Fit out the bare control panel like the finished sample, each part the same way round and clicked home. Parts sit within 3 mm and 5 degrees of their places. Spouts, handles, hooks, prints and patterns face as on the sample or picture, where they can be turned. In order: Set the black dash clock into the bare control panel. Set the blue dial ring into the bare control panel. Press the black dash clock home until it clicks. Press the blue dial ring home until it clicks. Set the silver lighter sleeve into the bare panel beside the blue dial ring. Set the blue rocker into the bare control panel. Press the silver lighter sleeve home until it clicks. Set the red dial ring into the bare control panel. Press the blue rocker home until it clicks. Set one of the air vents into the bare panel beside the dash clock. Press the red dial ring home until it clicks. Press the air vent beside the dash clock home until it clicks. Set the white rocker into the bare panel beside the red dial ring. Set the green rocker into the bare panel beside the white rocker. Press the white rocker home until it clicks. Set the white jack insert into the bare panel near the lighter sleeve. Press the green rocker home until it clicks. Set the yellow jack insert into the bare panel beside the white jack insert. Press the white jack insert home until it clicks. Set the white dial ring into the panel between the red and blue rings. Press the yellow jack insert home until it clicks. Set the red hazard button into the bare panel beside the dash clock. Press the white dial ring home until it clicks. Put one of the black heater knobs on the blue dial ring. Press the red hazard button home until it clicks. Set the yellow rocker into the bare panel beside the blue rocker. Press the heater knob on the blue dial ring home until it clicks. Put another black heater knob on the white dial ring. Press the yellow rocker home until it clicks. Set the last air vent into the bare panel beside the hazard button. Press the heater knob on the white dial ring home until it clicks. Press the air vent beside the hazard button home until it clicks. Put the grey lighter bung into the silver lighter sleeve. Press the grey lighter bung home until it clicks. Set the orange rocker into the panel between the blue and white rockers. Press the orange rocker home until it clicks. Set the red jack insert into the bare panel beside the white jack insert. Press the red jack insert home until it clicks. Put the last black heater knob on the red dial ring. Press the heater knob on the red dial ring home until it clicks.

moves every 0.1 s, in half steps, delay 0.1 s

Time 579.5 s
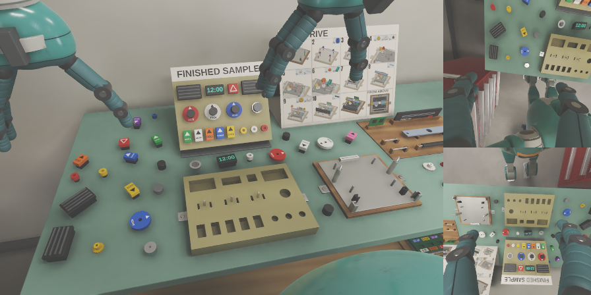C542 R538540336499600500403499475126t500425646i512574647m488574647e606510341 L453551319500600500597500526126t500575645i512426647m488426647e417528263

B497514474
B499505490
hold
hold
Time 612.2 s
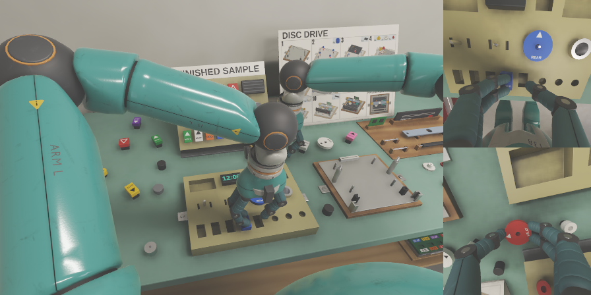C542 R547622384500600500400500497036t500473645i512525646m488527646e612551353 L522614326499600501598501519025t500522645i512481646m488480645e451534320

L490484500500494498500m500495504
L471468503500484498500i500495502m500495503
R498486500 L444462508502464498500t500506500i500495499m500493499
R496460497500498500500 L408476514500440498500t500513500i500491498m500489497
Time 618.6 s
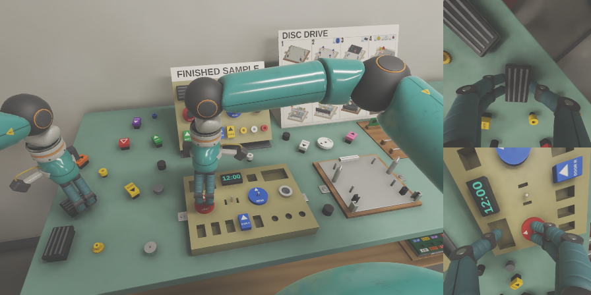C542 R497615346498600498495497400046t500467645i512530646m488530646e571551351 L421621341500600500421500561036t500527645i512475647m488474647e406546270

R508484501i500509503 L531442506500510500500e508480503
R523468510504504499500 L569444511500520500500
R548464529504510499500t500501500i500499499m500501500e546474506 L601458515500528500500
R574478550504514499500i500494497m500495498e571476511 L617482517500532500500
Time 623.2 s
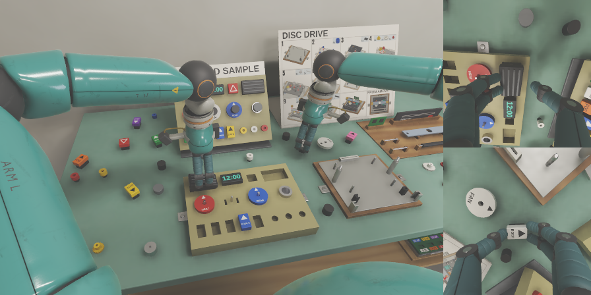C542 R567620393499600500449500414029t500476645i512523646m488523646e627554350 L492612356500600498480501598050t500531645i512464647m488466647e436537312

R500502502 L495530513i500512499
L497538508i500517499m500509499
L495546505i500519499m500511499
Li500521499m500511499
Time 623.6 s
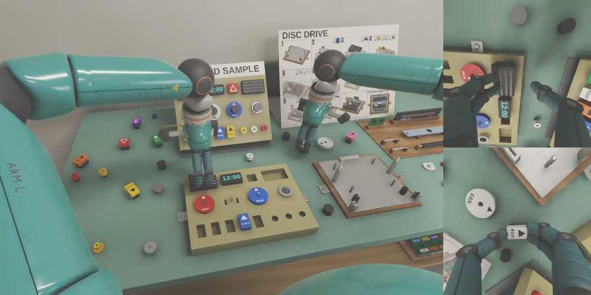C542 R567620393499600500449500414029t500476645i512523646m488523646e627554350 L492613358501600498480502598054t500531645i512458646m488463647e436538313

Li500522499m500512499
Li500523500
Li500525500m500512500
Li500526500m500512500
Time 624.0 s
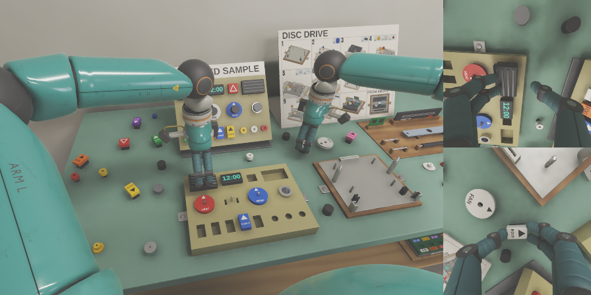C542 R568620392499600500449500414029t500476645i512523646m488523646e627555350 L492613357501600495481505598051t500531645i512461645m488466646e436539313

Li500527499m500513500
Li500528499
L494542513i500529498
L492542511i500530498m500513499
Li500531497
Li500531497m500511499
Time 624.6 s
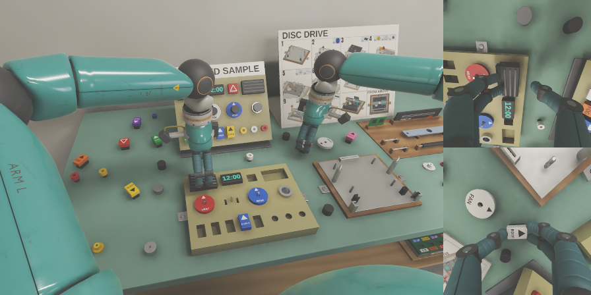C542 R568620392499600501449500414029t500476645i512523646m488523646e627555350 L492613356501600495481505598047t500531645i512464646m488470647e436538313

L491544517
Li500531496
L499504506500500500500i500531496m500509499
Li500532496m500508499
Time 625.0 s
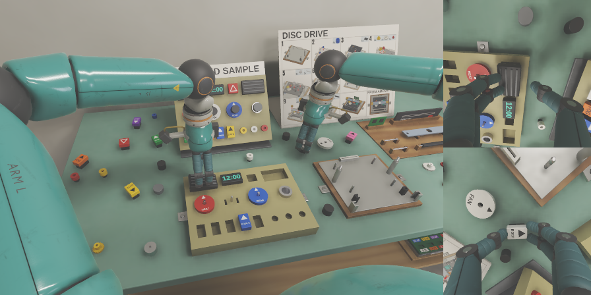C542 R568620392499600501449500414029t500476645i512523646m488523646e627555350 L492613355501600494481506598045t500531645i512467647m488472647e436538313

L498508512506500499500
Li500528492m500496500
Lm500492500
Li500527491m500492500
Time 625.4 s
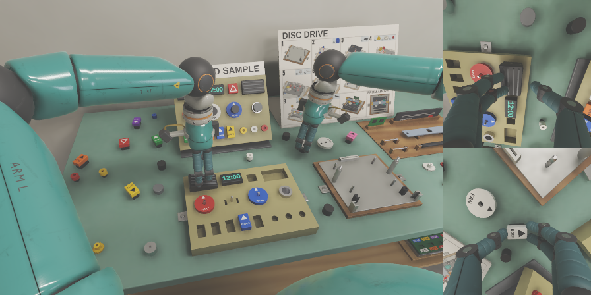C542 R567620393499600500449500414029t500476645i512523646m488523646e627555350 L492612355501600492481508598041t500531645i512470649m488476646e436538313

L496512509
L497518508i500526490m500497500
L497522508i500526490
hold
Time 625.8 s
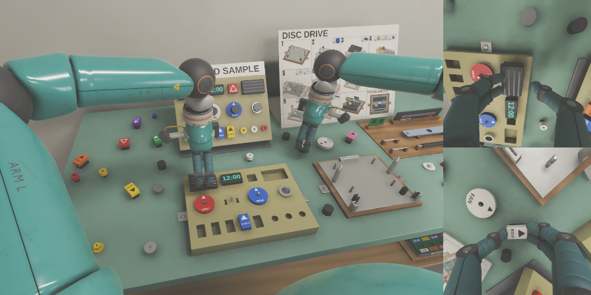C542 R568620393499600500449500414029t500476645i512523646m488523646e627554350 L493613354501600492481508598044t500531645i512471647m488470646e436538313

L496518509i500524491
Li500524492
Li500523493
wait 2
L496522511i500522494
L494528511i500522495
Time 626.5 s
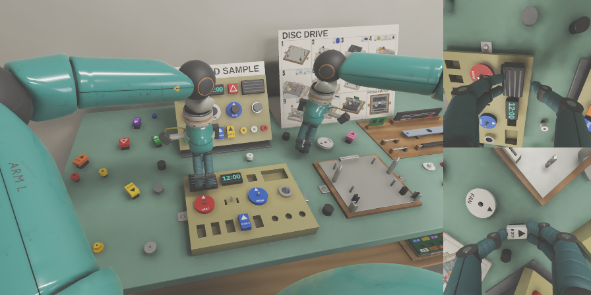C542 R567620393499600500449500414029t500476645i512523646m488523646e627555350 L493613354501600492481508598044t500531645i512471645m488469646e436539313

L492528509
L491528506
L491526504i500521497
L493526505i500520498
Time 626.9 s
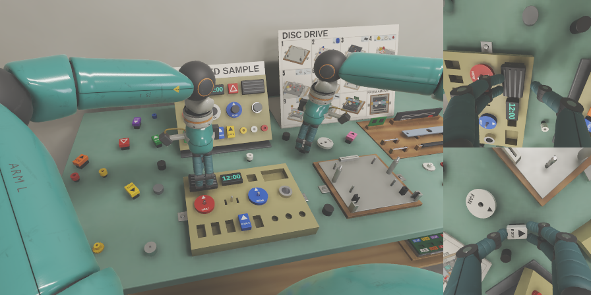C542 R568620393499600500449500414029t500476645i512523646m488523646e627554350 L493614354501600492481508598044t500531645i512472644m488469646e436539313

L495526505i500519499
L499526506i500518500
L500526510i500516500
L499526514i500514501
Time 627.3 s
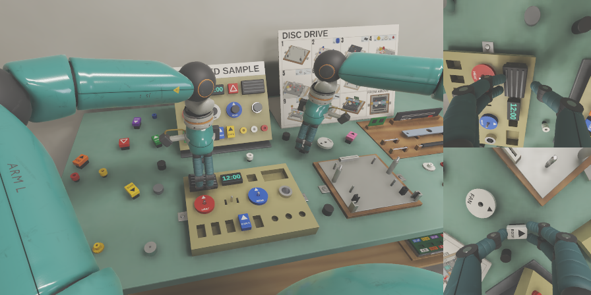C542 R567620393499600500449500414029t500476645i512523646m488523646e627555350 L493614353501600492481508598043t500531645i512474644m488469646e436539313

L499528516i500514501
L497528514i500514501
L496530509i500514500
Li500514500
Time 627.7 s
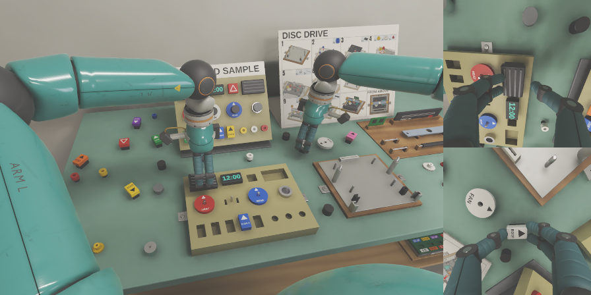C542 R567620393499600500449500414029t500476645i512523646m488523646e627555350 L493613354501600492481508598044t500531645i512471646m488469646e436539313

L497530506
Li500514500
Li500513500
Ri500492498m500494499
L497528506i500512500
L497516506i500511501
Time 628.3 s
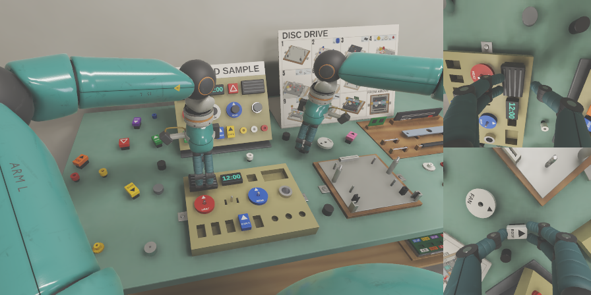C542 R568620393499600500449500414029t500476645i512523646m488523646e627555350 L493613354501600492481508598044t500531645i512472646m488469646e436539313

L497502508
L497486506i500510500
L499474504506504499500t500496500i500509498m500504500
L498478502506522499500t500495500i500504498
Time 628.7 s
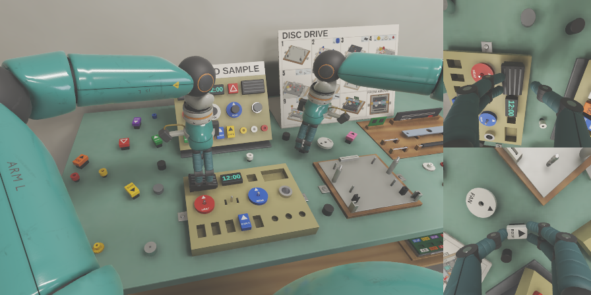C542 R567620393499600500449500414029t500476645i512523646m488523647e627555350 L492611355501600493481507598043t500531645i512473649m488469646e436538313

L498492498505542497500i500498499m500504500e493496493
R500502500 L499500496505566495500t500496500i500495500m500504500e491504494
L499498496505584495500t500499500i500501500m500501500
L497500493505592497500t500497499i500505499m500501500
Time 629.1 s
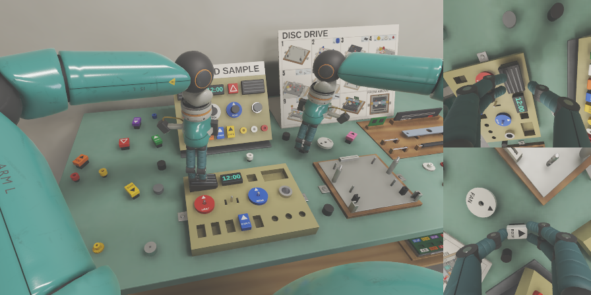C542 R567620393499600500449500414029t500476645i512523646m488523647e627555350 L492609355502600496519503598034t500526645i512475647m488474646e434537311

L499500494505592497500t500499500i500502500m500502500
L499502494505592497500t500497500i500501500e489512496
L499502496505592497500t500500501i500499500
L499500496504586499500t500498500i500502500m500501500
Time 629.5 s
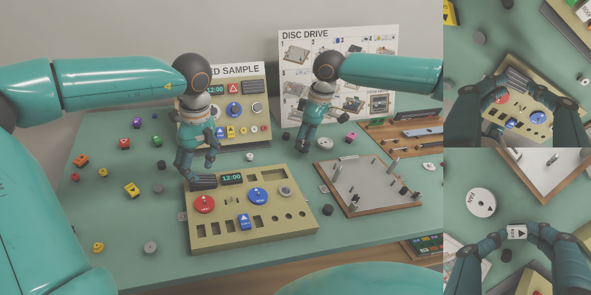C542 R567620393499600500449500414029t500476645i512523646m488523647e627555350 L492608353503600498576499564030t500524645i512478646m488476646e431540310

L499500496504574499500t500501500i500499500e494504497
L498500498504552501500
L498502498502530500500t500501500
L500502498500514500500
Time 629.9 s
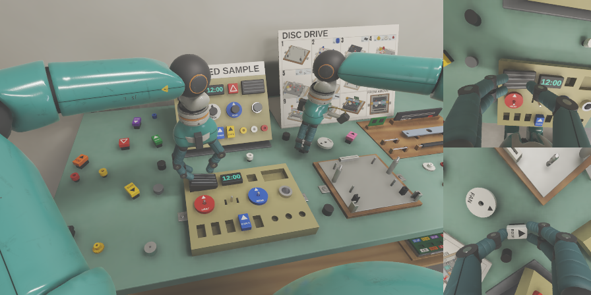C542 R567620393499600500449500414029t500476645i512523646m488523647e627554349 L492608353503600500597497522030t500524645i512477647m488477646e430542309

hold
hold
L500500500500474500500t500505500i500495500m500495500
L500500500500448500500t500511500i500489500m500489500
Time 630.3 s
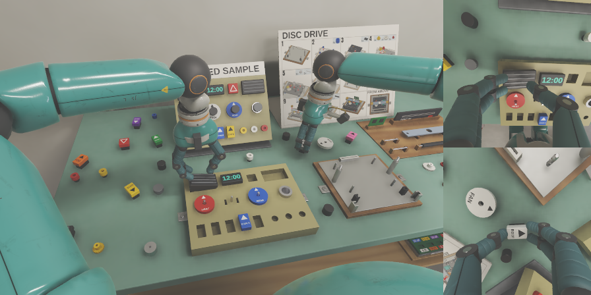C542 R567620393499600500449500414029t500476645i512523646m488523647e627554350 L492608352503600500598497521031t500524645i512477647m488477646e430542309

L502500498498426502500
L502500498498410502500t500507500e508484499
L504500499498402502500
L504500499498400500500
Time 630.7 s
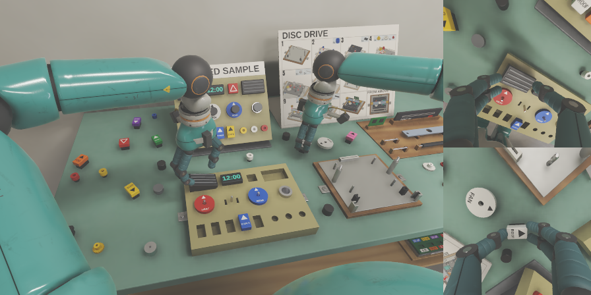C542 R567620393499600500449500414029t500476645i512523646m488523647e627555350 L492608352502600500570499571052t500535645i512467647m488466646e431540309

L502500498500400502500i500499500e508484499
L500500498500404502500
L502498498500418500500
L502500500500436500500
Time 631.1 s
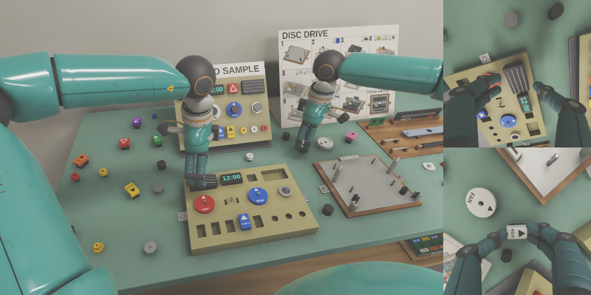C542 R567620393499600500449500414029t500476645i512523646m488523647e627555350 L492608352500600500507500600053t500535645i512466647m488466646e432537309

L500500500500464500500
L500500500
hold
hold
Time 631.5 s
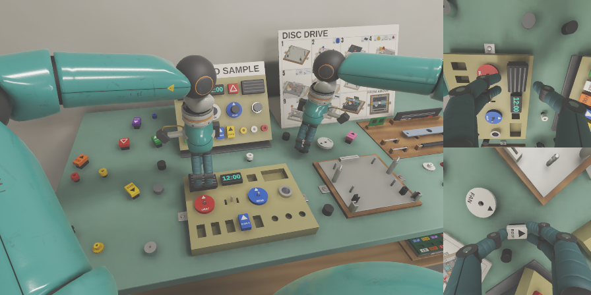C542 R567620393499600500449500414029t500476645i512523646m488523647e627555350 L493608352500600501484499599053t500535645i512466647m488466646e433536309

L506506503494496511500t500498500i500502500m500501500e531490520
L509510506488492522500t500494499i500504499m500504500
L513510506487492526500t500498500i500501500m500501500
L511512506487492524500t500495500i500504500m500504500
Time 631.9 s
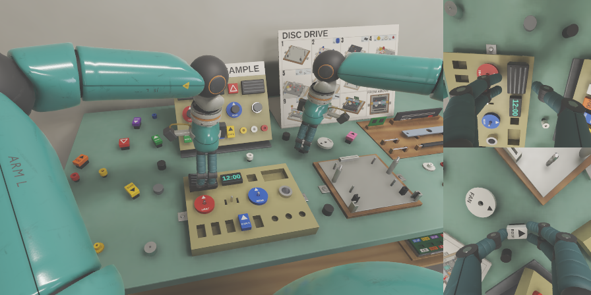C542 R567620393499600500449500414029t500476645i512523646m488523647e627554350 L494610352490599495480503598048t500532645i512468646m488467646e438535313

L506516503493496515500t500502500i500499500m500500501
L498518500t500502500
L494520497500500500500m500499500
L496520497
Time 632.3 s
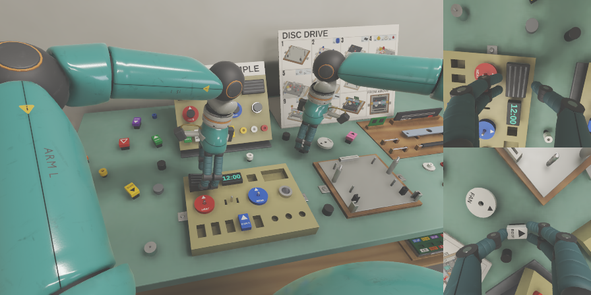C542 R567620393499600500449500414029t500476645i512523646m488523647e627554350 L494613353481598490478506597048t500533645i512468646m488468647e446535318

L498516500
L498512500
hold
hold
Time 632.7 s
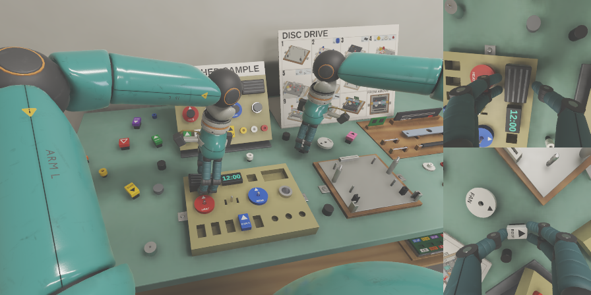C542 R567620393499600500449500414029t500476645i512523646m488523647e627555350 L494616352481598490478506597049t500533645i512467646m488468646e445537318

Lt500496500i500504500m500504500
Lm500505500
Lt500496500i500504500
Lt500496500i500504500m500505500
Lt500496500i500504500m500505500
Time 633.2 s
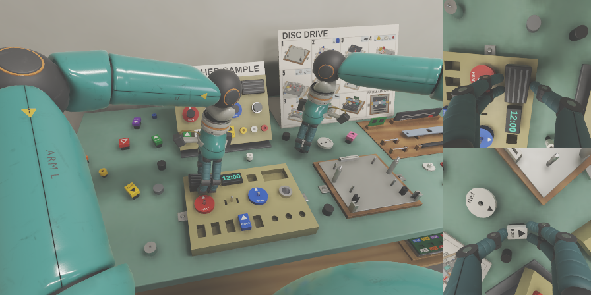C542 R567620393499600500449500414029t500476645i512523646m488523647e627555350 L494616352482598490478506597042t500530645i512470646m488472646e445537318

Lt500496500i500504500m500499500
Lt500501500i500504500m500499500
Lt500499500i500501500m500503499
Lt500495499i500503499m500506499
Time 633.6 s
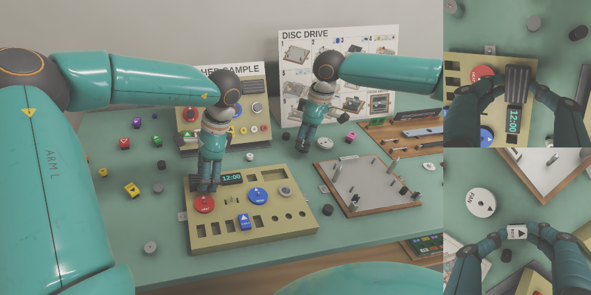C542 R567620393499600500449500414029t500476645i512523646m488523647e627555350 L494616352482598490478506597038t500528645i512473647m488472647e445537318

Lt500490497i500506498m500509498
Lt500490497i500507498
Lt500490497m500508498
Lt500491498m500509498
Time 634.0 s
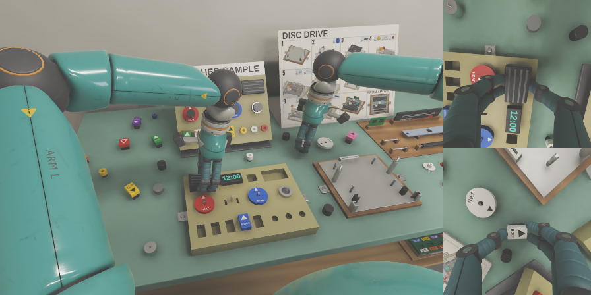C542 R567620393499600500449500414029t500476645i512523646m488523647e627555350 L494616352482598490478506597036t500526645i512474646m488473647e445537318

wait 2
L502492500
L502484502
L504476503
L504476503
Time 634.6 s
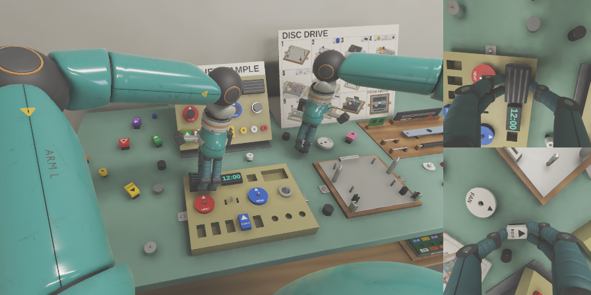C542 R567620393499600500449500414029t500476645i512523646m488523647e627555350 L494614352482598490478506597036t500527645i512474646m488474647e445537318

L504484503
hold
hold
hold
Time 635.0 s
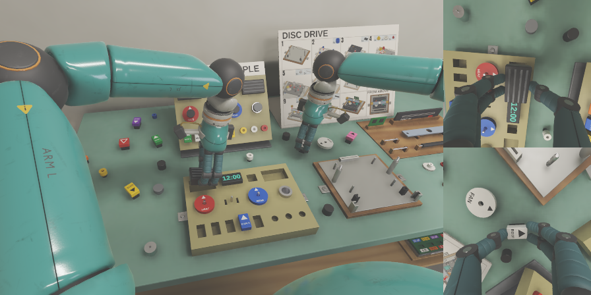C542 R567620393499600500449500414029t500476645i512523646m488523647e627555350 L494611353482598490478506597036t500527645i512474646m488474647e446535318

L491506494510498479500
L484510489519498463500
L485506491516498470500
hold
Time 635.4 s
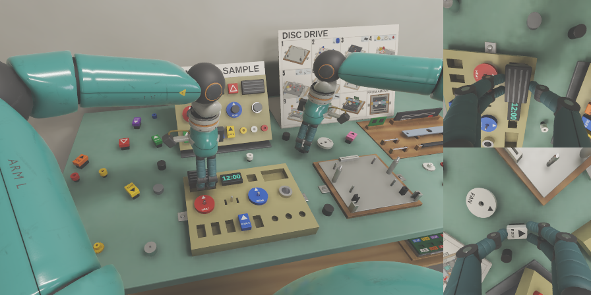C542 R567620393499600500449500414029t500476645i512523646m488523647e627554350 L493612352498600498477501597036t500527645i512474646m488474647e437537313

L502500500
hold
hold
hold
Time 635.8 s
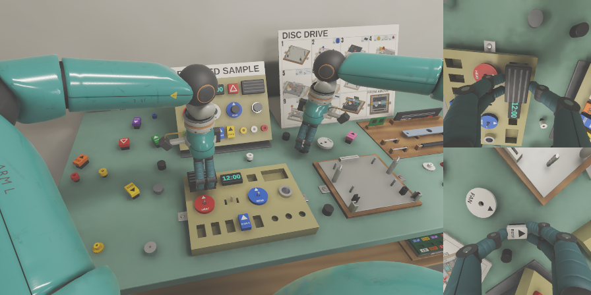C542 R567620393499600500449500414029t500476645i512523646m488523647e627554350 L493612352500600499477501597036t500527645i512474646m488474647e433537310

hold
hold
L500502500
L500506502500502500500
L500510502
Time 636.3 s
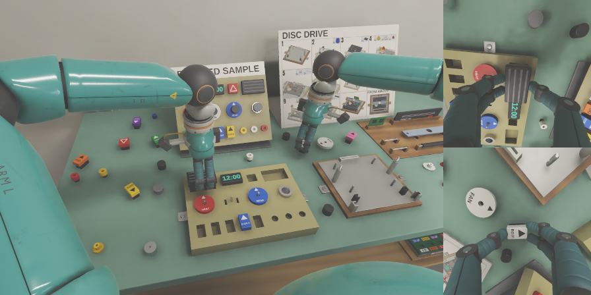C542 R567620393499600500449500414029t500476645i512523646m488523647e627555350 L493613352500600499477501597036t500527645i512474646m488474647e433537310

L498510500
L498508500
L500508500
L502508500e506498503
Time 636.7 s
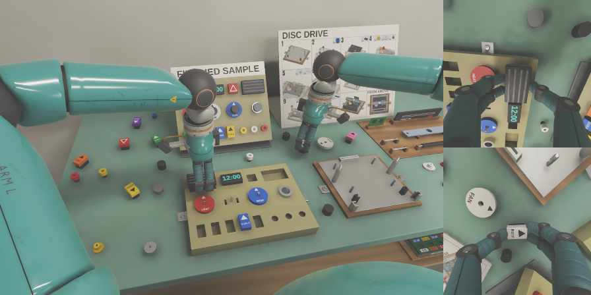C542 R567620393499600500449500414029t500476645i512523646m488523647e627555350 L492615352500600499478501597036t500527645i512474646m488474647e433538311

L500508500e504496501
L500506500t500495499i500503500m500504499
L498506500t500501500i500500501m500500499
L498506500t500502500i500498500m500499500
